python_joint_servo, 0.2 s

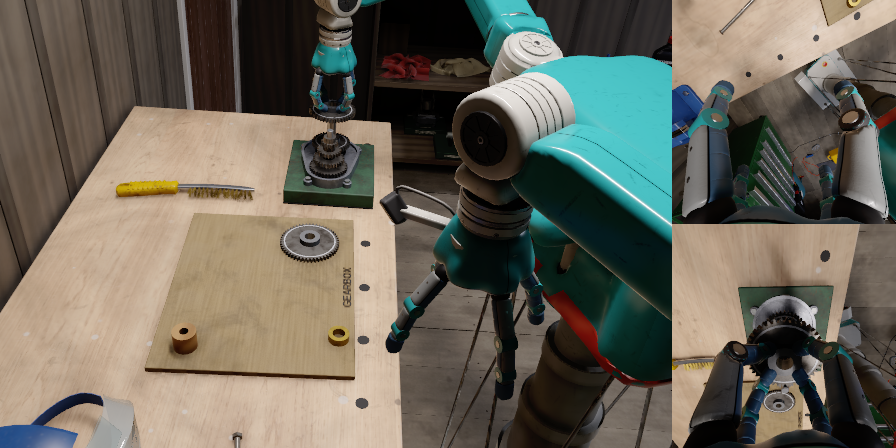R joints 91 119 -94 119 -75 82 81, 295 -525 1038, 0 0 -100, -42 91 0, 29, tips 0 -20 122, 22 0 122, 0 22 122, -20 0 122. L joints 104 69 -67 108 -63 102 -24, 389 229 1182, 0 0 -100, 0 -100 0, 126, tips 0 73 123, 73 0 123, 0 -73 123, -73 0 123. Torso joints 460. Camera 655 617 1628, -26 -76 -59, -96 28 5
right.servo_j([1.587, 2.075, -1.639, 2.073, -1.317, 1.426, 1.415])
right.gripper.move(0.029)
right.move_thumb(0.000, -0.020, 0.122)
right.move_index(0.022, 0.000, 0.122)
right.move_middle(0.000, 0.022, 0.122)
right.move_ring(-0.020, 0.000, 0.122)
left.servo_j([1.809, 1.199, -1.174, 1.893, -1.093, 1.782, -0.411])
left.gripper.move(0.126)
left.move_thumb(0.000, 0.073, 0.123)
left.move_index(0.073, 0.000, 0.123)
left.move_middle(0.000, -0.073, 0.123)
left.move_ring(-0.073, 0.000, 0.123)
torso.move(0.460)

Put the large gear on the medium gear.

right.servo_j([1.582, 2.071, -1.640, 2.076, -1.320, 1.419, 1.429])
right.gripper.move(0.014)
right.move_thumb(0.000, 0.000, 0.111)
right.move_index(-0.007, 0.000, 0.106)
right.move_middle(0.000, -0.007, 0.105)
right.move_ring(0.006, 0.000, 0.106)
left.servo_j([1.809, 1.199, -1.173, 1.893, -1.093, 1.781, -0.411])
